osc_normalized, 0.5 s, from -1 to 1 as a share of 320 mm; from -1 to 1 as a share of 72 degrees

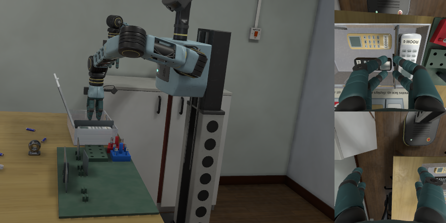R 272 -420 272, 0 0 -100, 0 100 0, 112, tips 19 -66 131, 19 66 131, -19 66 131, -19 -66 131. L 408 31 103, 0 0 -100, -3 100 0, 10, tips 19 13 131, 19 -13 131, -19 -13 131, -19 13 131. Base. Camera 623 1634 525, -31 -92 -23, -95 29 10

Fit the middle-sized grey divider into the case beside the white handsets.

[0.000, 0.000, 0.000, 0.000, 0.000, 0.000, -1.00, 0.000, 0.000, 0.000, 0.000, 0.000, 0.000, 0.000, 0.000, 0.000, 0.000, 0.000, 0.000, 0.000, 0.001, -0.041, 0.000, 0.000, 0.000, 0.80, 0.000, 0.003, 0.002, 0.000, 0.000, 0.000, 0.000, 0.000, 0.000, 0.000, 0.000, 0.000, 0.000, 0.000, 0.000]
